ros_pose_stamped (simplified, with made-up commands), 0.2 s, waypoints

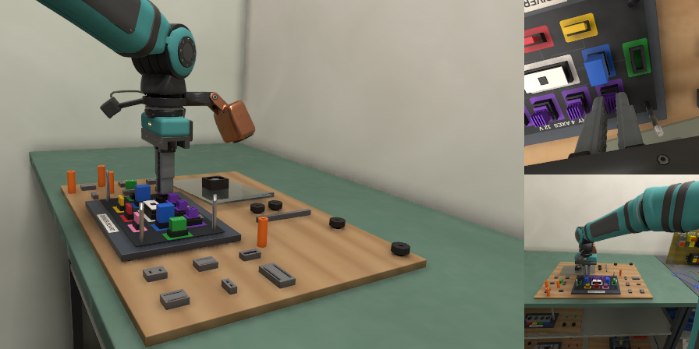R 425 476 57, 1 0 -100, -31 95 0, 11. Camera 411 -262 256, 24 94 -23, 97 -23 5
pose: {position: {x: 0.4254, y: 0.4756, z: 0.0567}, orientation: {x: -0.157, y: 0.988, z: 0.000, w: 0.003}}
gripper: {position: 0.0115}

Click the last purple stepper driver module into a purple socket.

pose: {position: {x: 0.4253, y: 0.4755, z: 0.0380}, orientation: {x: -0.157, y: 0.988, z: -0.001, w: 0.001}}
gripper: {position: 0.0005}
